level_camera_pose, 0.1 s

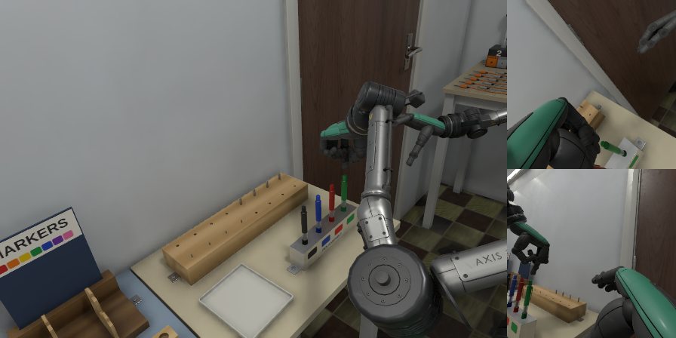R 327 469 855, -78 53 -34, -62 -70 35, 96, tips 15 -12 123, 21 106 124, 4 106 125, -13 107 122, -28 104 102. L 167 431 713, -2 100 4, 39 4 -92, 0, tips 24 -46 83, 17 -50 125, 6 -44 79, -10 -40 72, -23 -39 64. Base. Camera 610, -5 51 86, 100 10 0
R582617464422553466438430535096t500500500i500500500m500500500r500500500l500500500 L542608428498600504539504408000t500500500i500500500m500500500r500500500l500500500 B500500500

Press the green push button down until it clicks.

L542608428498600504539505408000t498501499i500502499m500500496r500499495l501500496
